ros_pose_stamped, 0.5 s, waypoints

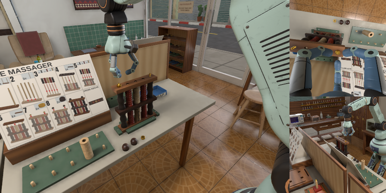R 520 78 1129, -1 -1 -100, 39 92 -1, 29, tips 0 -23 133, 19 11 133, -20 11 133. Base. Camera 31 322 1360, 69 -50 -53, -59 -80 -2
pose: {position: {x: 0.5201, y: 0.0783, z: 1.1288}, orientation: {x: -0.198, y: -0.980, z: 0.004, w: 0.006}}
gripper: {position: 0.0290}
thumb: {thumb_x: 0.0000, thumb_y: -0.0226, thumb_z: 0.1328}
index: {index_x: 0.0190, index_y: 0.0113, index_z: 0.1327}
middle: {middle_x: -0.0197, middle_y: 0.0114, middle_z: 0.1329}
base: {forward: 0.0000, left: 0.0000, turn_left: 0.000}

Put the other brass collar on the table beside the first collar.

pose: {position: {x: 0.5548, y: 0.0850, z: 1.1068}, orientation: {x: -0.262, y: -0.965, z: 0.003, w: 0.003}}
gripper: {position: 0.0293}
thumb: {thumb_x: 0.0000, thumb_y: -0.0220, thumb_z: 0.1311}
index: {index_x: 0.0187, index_y: 0.0110, index_z: 0.1317}
middle: {middle_x: -0.0202, middle_y: 0.0118, middle_z: 0.1323}
base: {forward: 0.0002, left: 0.0000, turn_left: 0.000}
